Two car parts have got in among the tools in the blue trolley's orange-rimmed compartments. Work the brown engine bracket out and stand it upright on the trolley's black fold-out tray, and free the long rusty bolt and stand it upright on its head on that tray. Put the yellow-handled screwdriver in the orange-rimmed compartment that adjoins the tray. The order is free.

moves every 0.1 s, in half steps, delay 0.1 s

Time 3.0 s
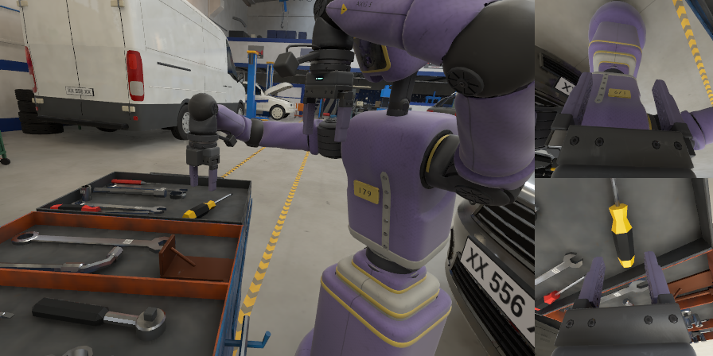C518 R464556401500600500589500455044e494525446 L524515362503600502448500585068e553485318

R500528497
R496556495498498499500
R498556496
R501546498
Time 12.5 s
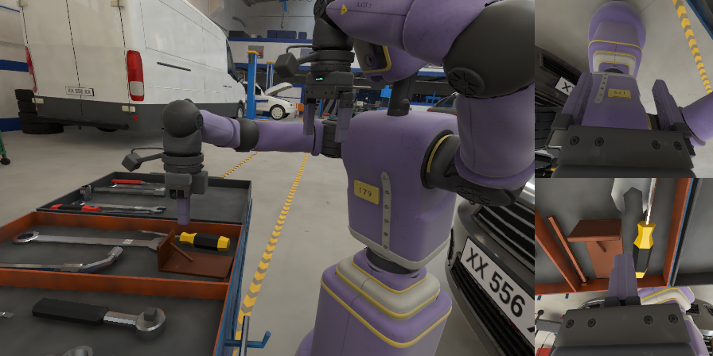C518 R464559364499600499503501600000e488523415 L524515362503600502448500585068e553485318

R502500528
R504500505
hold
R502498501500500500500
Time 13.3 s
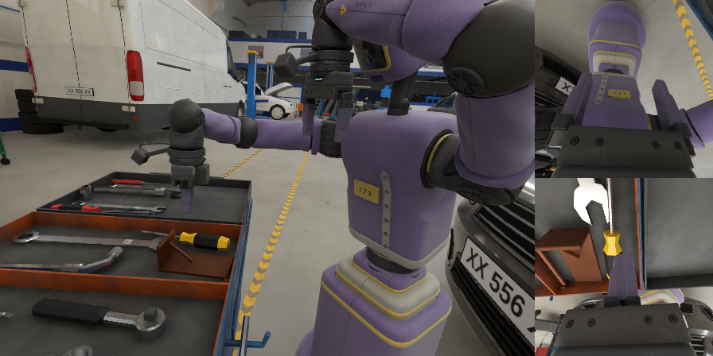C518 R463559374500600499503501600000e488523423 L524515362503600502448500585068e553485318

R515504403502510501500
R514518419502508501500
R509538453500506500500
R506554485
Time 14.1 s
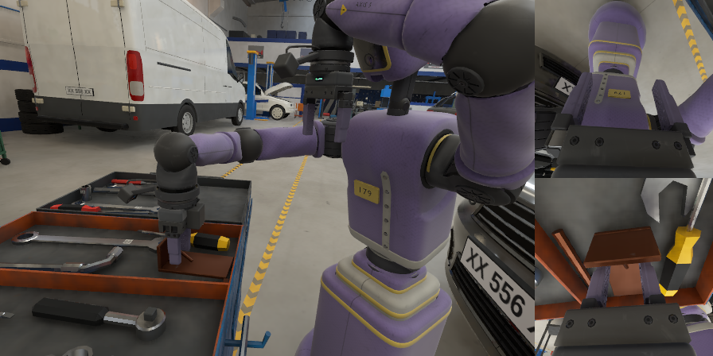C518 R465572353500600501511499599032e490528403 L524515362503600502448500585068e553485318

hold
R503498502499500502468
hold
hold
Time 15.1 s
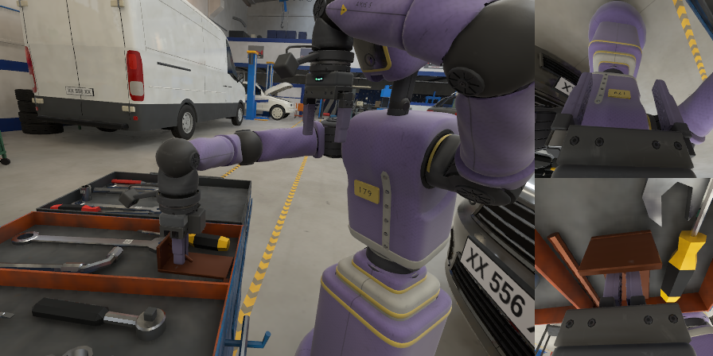C518 R465573353500600500511500599005e490529404 L524515362503600502448500585068e553485318

R493418510
R494424540500498500500
R495452573500496500500e487478560
R494476591500496500500
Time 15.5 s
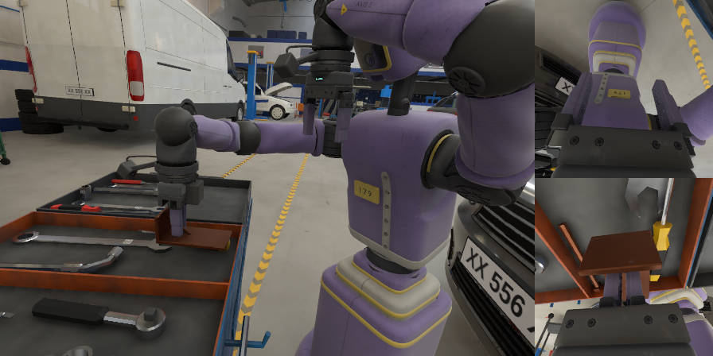C518 R463560358499600500510500600005e489523406 L524515362503600502448500585068e553485318

R495486600501496498500
R497492601501494498500
R498496599
R496504595500496500500
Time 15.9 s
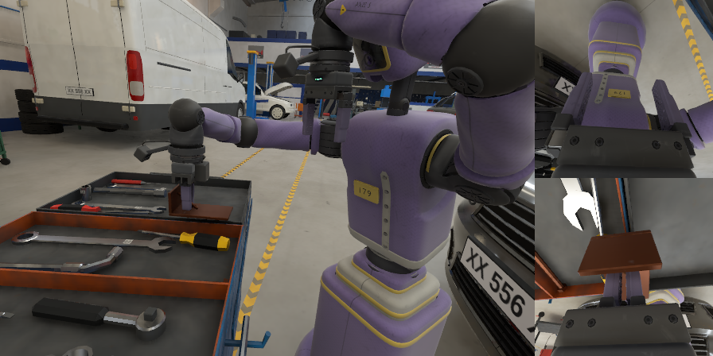C518 R461559380500600500506500600005e488523426 L524515362503600502448500585068e553485318

R496516585500494500500
R501540554
R502556521
R502544504
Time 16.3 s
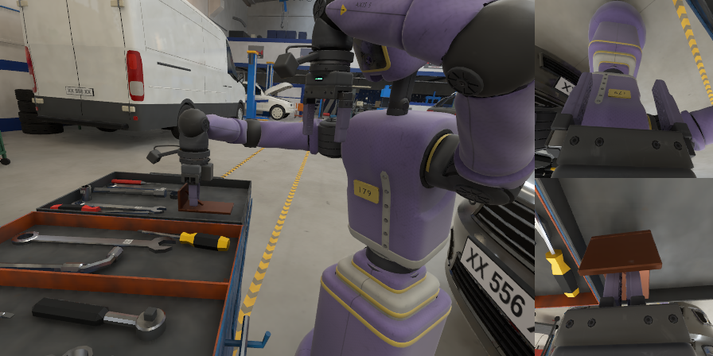C518 R461566395499600500503500600005e492525441 L524515362503600502448500585068e553485318

R504528501501500498525
R504512501
hold
hold
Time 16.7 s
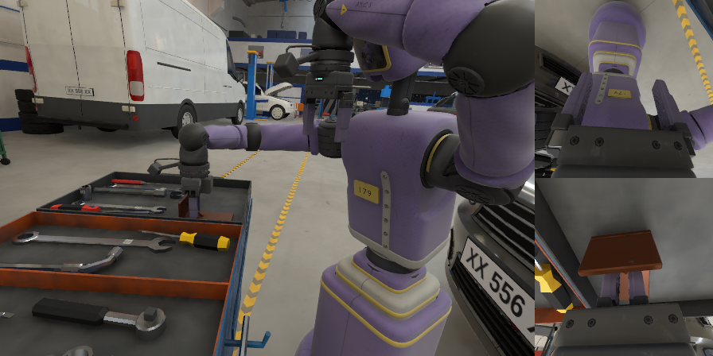C518 R461572395500600500503500600016e492528442 L524515362503600502448500585068e553485318

hold
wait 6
R501498498
hold
hold
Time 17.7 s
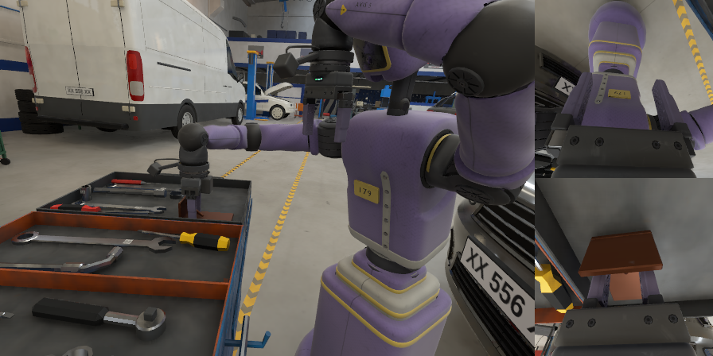C518 R460572395500600500503500600030e492528441 L524515362503600502448500585068e553485318

hold
R504454501
R505416493
R509428463498500499500e485470462
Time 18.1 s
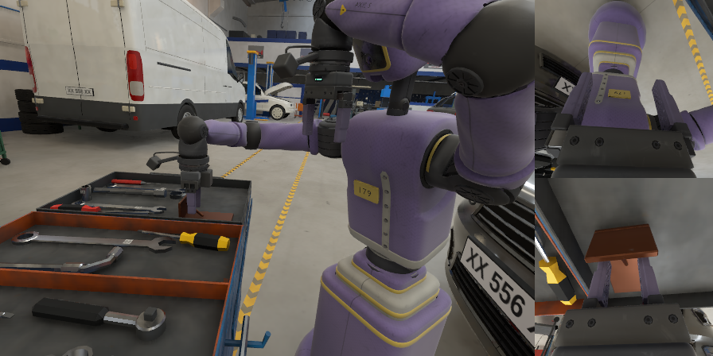C518 R460565395500600500503500600030e492527441 L524515362503600502448500585068e553485318

R514456429
R517480411498500499500
R518494402497500498497
R519500401497500498500
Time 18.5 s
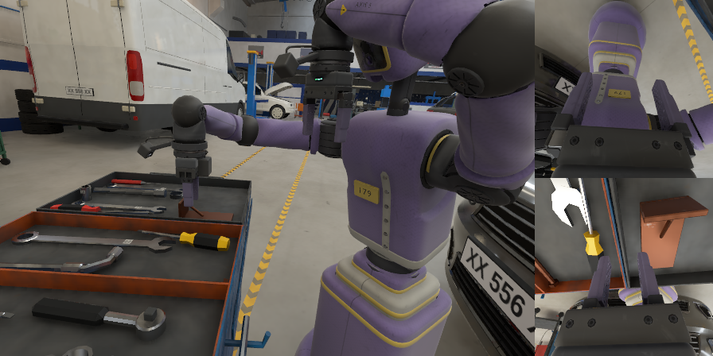C518 R463557379501600499503501600030e489522430 L524515362503600502448500585068e553485318

R519502401496500499500
R519504401494500498500
R517504400
R517502400496500499500
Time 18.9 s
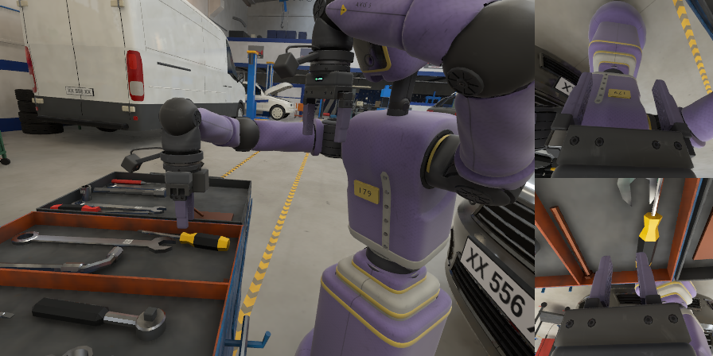C518 R466558357504600496503504600027e488522411 L524515362503600502448500585068e553485318

R519502408496500499500
R513502443
hold
hold
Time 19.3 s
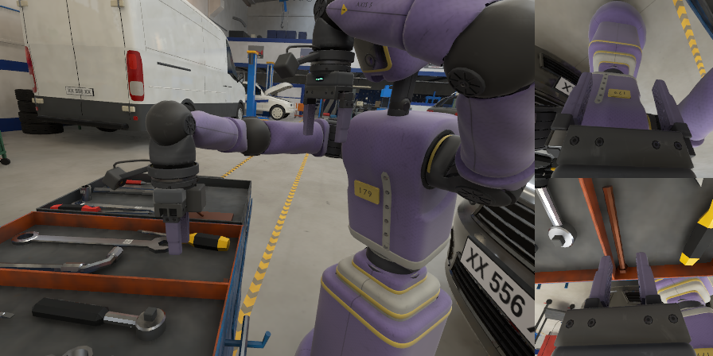C518 R468559341505600495503505600027e494520392 L524515362503600502448500585068e553485319

hold
R506530499498500499500
R507558497
R505556496
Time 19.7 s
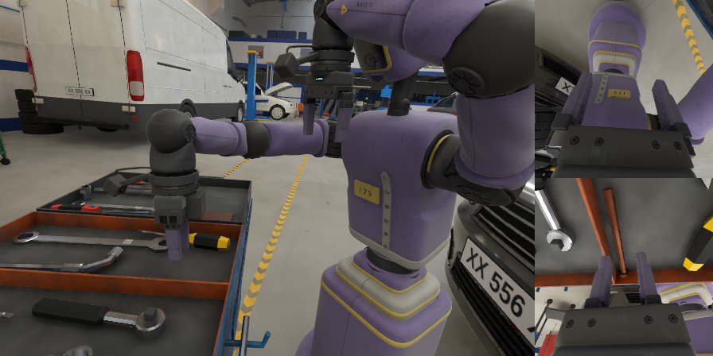C518 R468563340505600494503506600027e494522392 L524515362503600502448500585068e553485318

R505540496
R504528498
R503518502
R504510508
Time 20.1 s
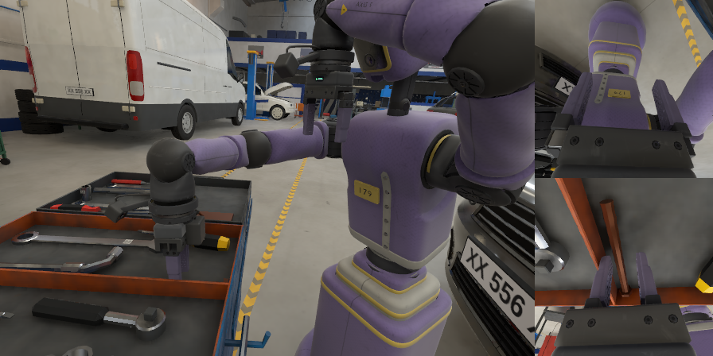C518 R468572339505600494503506600027e495527391 L524515362503600502448500585068e553485318

R505502513
R504498515500500500497
R504498512
R505498503
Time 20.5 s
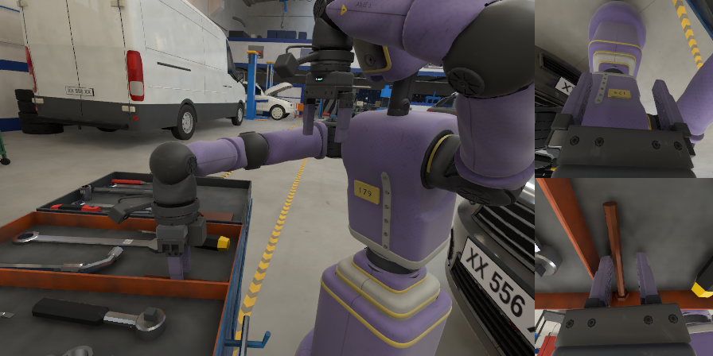C518 R468573341505600494503506600027e493528393 L524515362503600502448500585068e553485318

R503498495
R503502495
R506508499
hold
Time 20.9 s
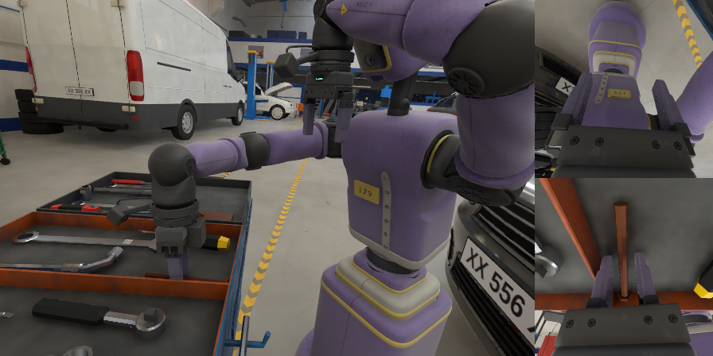C518 R469574340505600494503506600024e494528392 L524515362503600502448500585068e553485318

R503500502
R503498502500500500476
hold
hold
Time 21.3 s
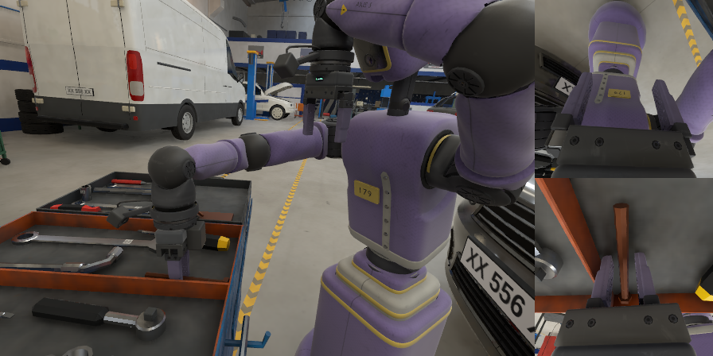C518 R468574340505600494503506600017e494529392 L524515362503600502448500585068e553485318

hold
hold
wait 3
R505498506
hold
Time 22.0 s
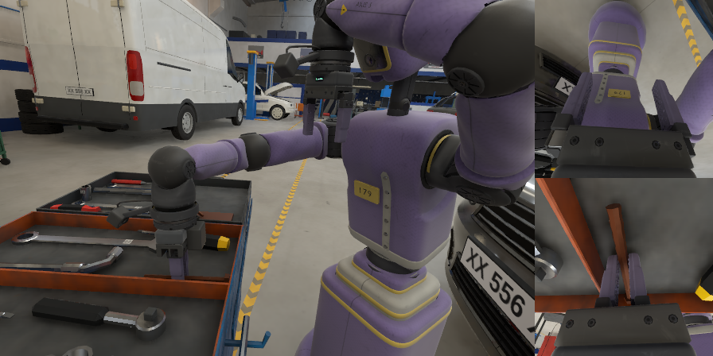C518 R469574340505600494503506600011e494529392 L524515362503600502448500585068e553485318

hold
hold
R500456514e495474507
R495414528499500502500
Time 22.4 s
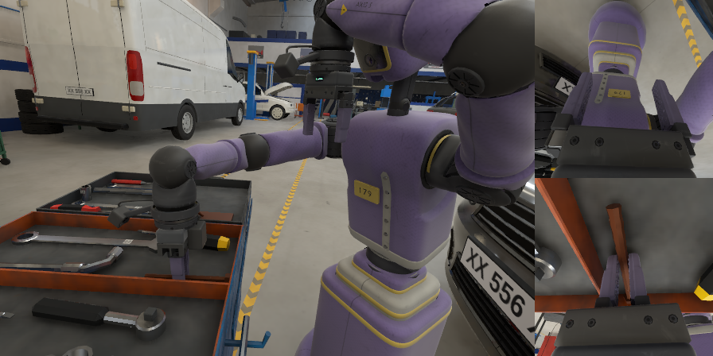C518 R469573341505600494503505600011e494529393 L524515362503600502448500585068e553485318

R495408541498500506500
R495426548497498510500
R493450554498494520500
R492470560495492531500
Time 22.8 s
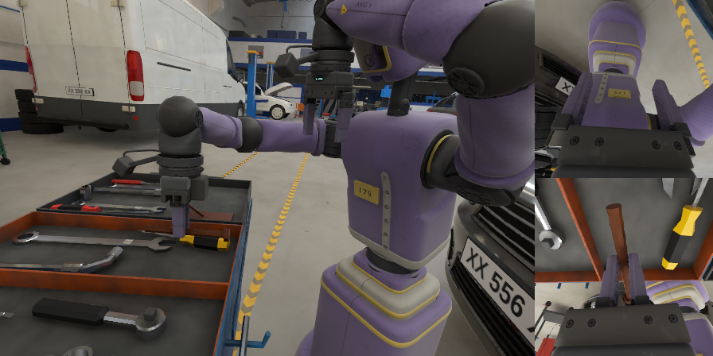C518 R467556350498600492501508600011e490521402 L524515362503600502448500585068e553485318

R492480563493492534500
R492484566494492533500
R494484567494492533500
R494484567493494534500
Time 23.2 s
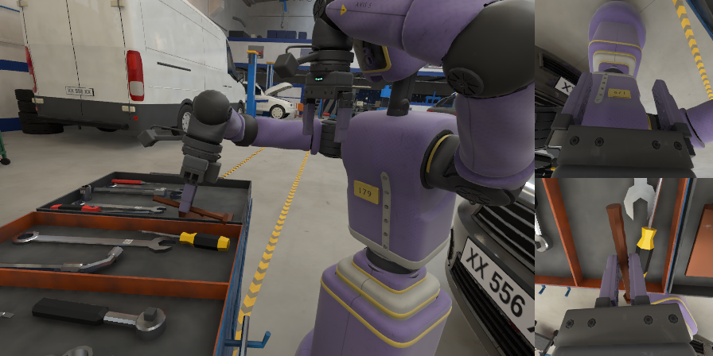C518 R464552364473595487493512599011e488521421 L524515362503600502448500585068e553485318

R494484564493494534500
R492482563494492533500
R494482564494492533500
R492482566493492534500
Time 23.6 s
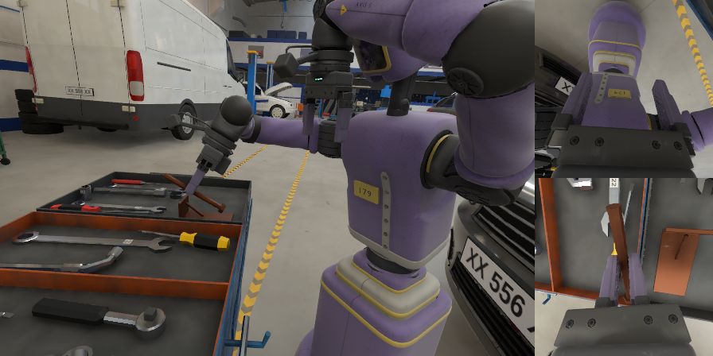C518 R462548378451584479484514598011e491522440 L524515362503600502448500585068e553486318

R494482564493492534500
R494480564493492534500
R495480563493494534500
R496480564494494535500
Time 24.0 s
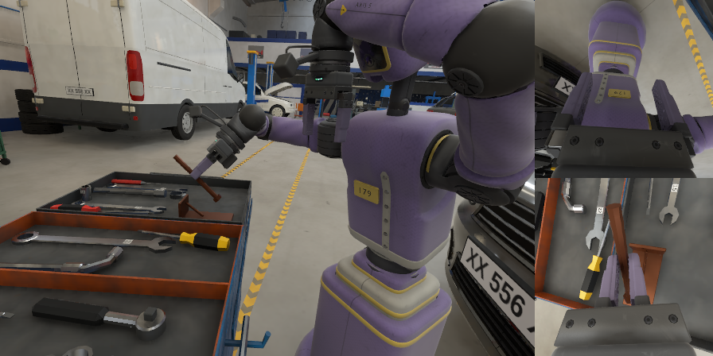C518 R460545393432567471474514595011e502522458 L524515362503600502448500585068e553486318

R496480564496492534500
R495480563494492533500
R494480564493494534500e585490543
R496480564493492534500e583498532
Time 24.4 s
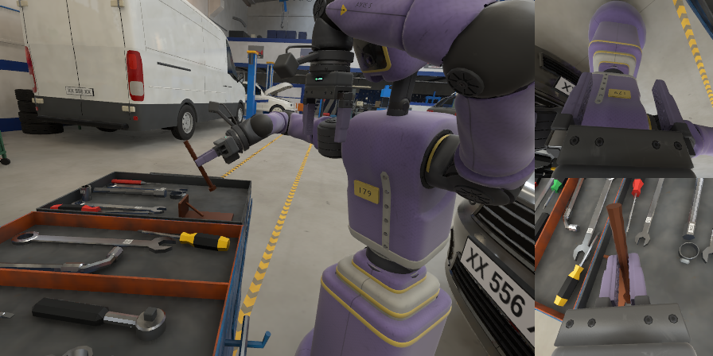C518 R459541407419546465465511593011e521519473 L524515362503600502448500585068e553486318

R498478565493492534500
R498478565493492534500
R498480562493492534500
R500486559494494533500
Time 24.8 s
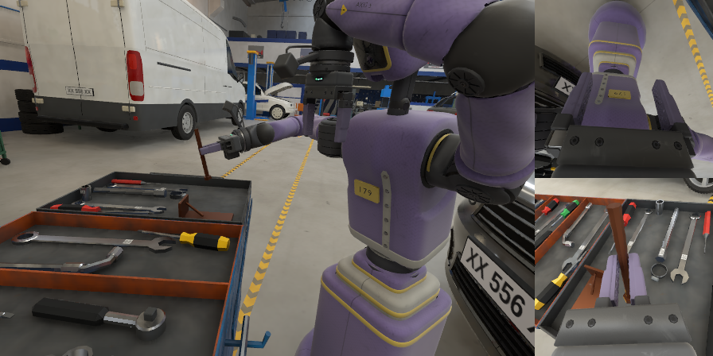C518 R458537421412521457458505590011e540520478 L524515362503600502448500585068e553486318

R501506550495494528500
R501528537496496519500
R501552520497498510500
R501564506
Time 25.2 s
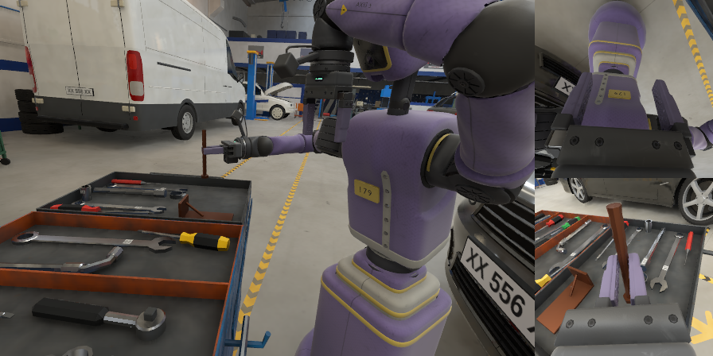C518 R458541431411503454454500589011e550534478 L524515362503600502448500585068e553486318

R503556500
R503540500
R503520500
hold
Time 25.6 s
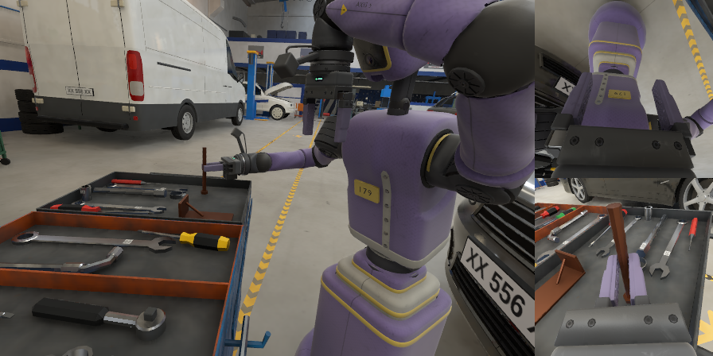C518 R457552431411502454454500589011e552546474 L524515362503600502448500585068e553486318

hold
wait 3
R501496498
hold
hold
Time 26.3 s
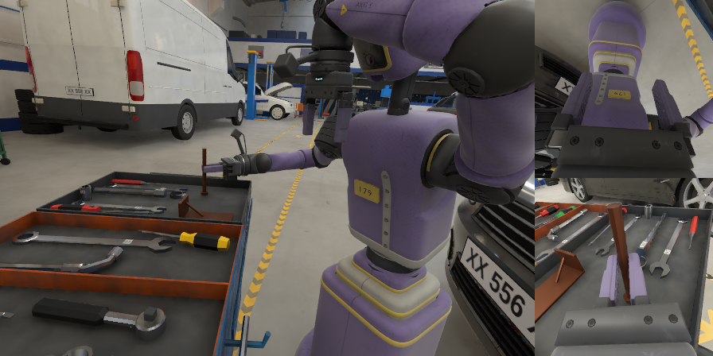C518 R457552431411503454454500589011e552546474 L524515362503600502448500585068e553486318

hold
R503500500
R503504500
R503508500
R501508498
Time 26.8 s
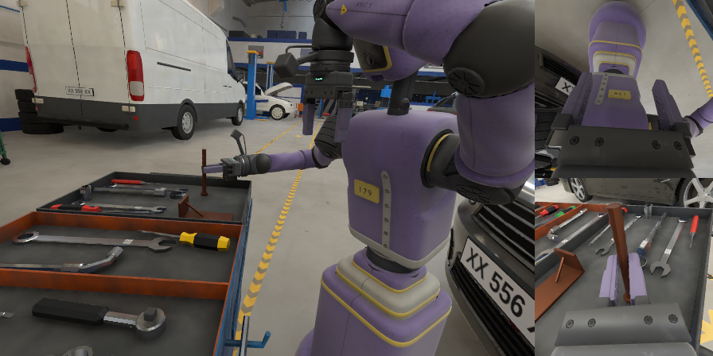C518 R457553431411503454454500589011e552547473 L524515362503600502448500585068e553486318

R503508500
R503498500
hold
hold
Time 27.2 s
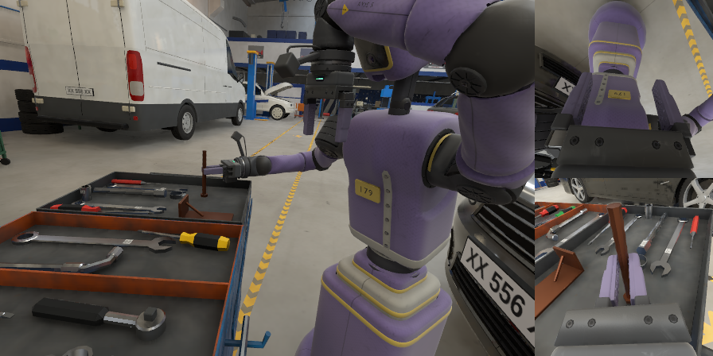C518 R457554431411502454454500589011e552548473 L524515362503600502448500585068e553486318

hold
hold
hold
R503498500500500500539
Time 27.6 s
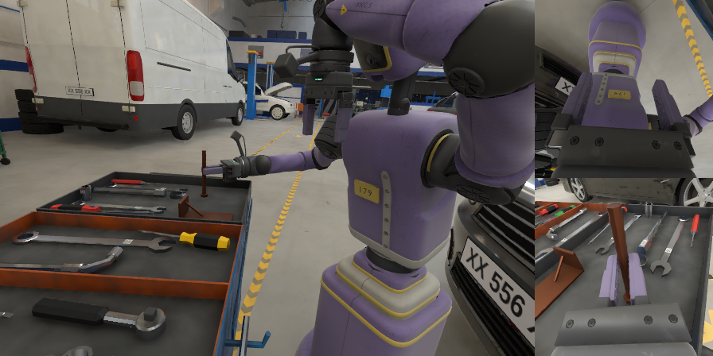C518 R457554431411502454454500589011e552547473 L524515362503600502448500585068e553486318

hold
hold
hold
hold
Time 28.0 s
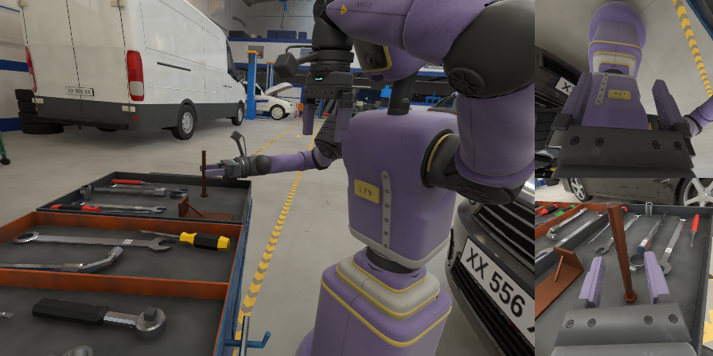C518 R457554431411503454454500589050e552547473 L524515362503600502448500585068e553486318

hold
R508494503
R525484513
R542468520
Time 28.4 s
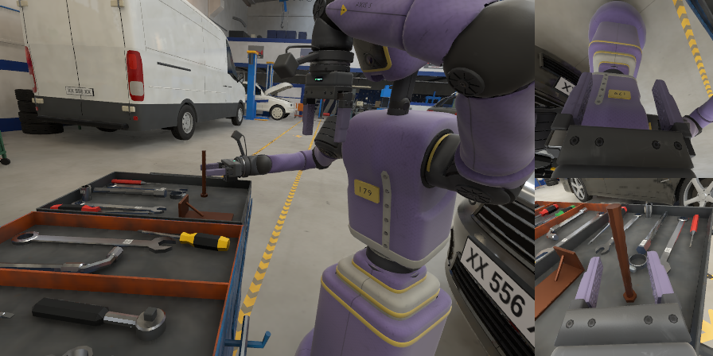C518 R459553432411503454454500589050e553547473 L524515362503600502448500585068e553486318

R544446521
R539426521
R536412518
R533414516
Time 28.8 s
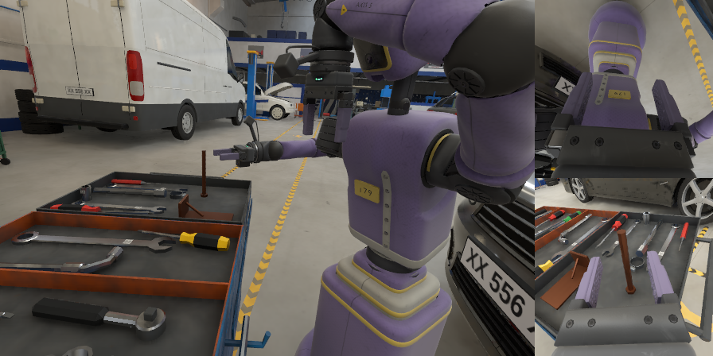C518 R467540437411503454454500589050e562536475 L524515362503600502448500585068e553486318

R520448507
R507482500
hold
hold
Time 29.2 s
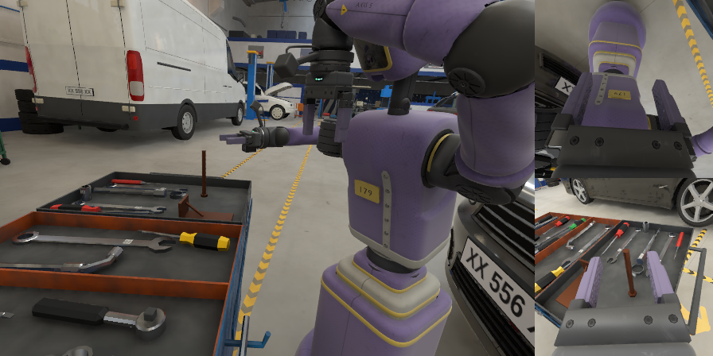C518 R471531438411503454454500589050e567527476 L524515362503600502448500585068e553486318

hold
hold
hold
hold
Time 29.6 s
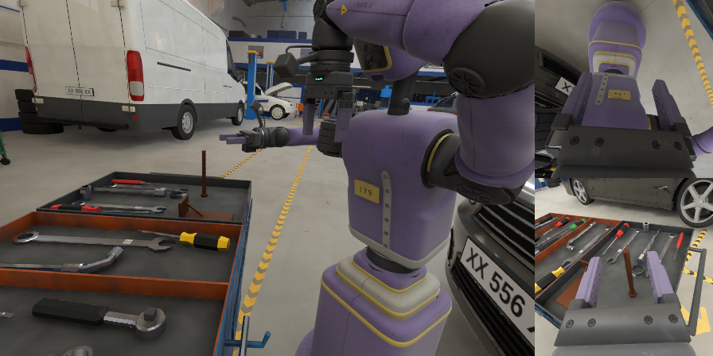C518 R471531438411503454454500589050e567527476 L524515362503600502448500585068e553486318

hold
hold
hold
hold
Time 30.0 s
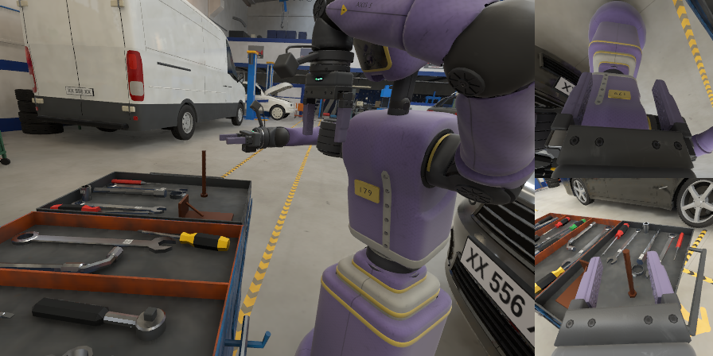C518 R471531438411503454454500589050e567527475 L524515362503600502448500585068e553486318

done
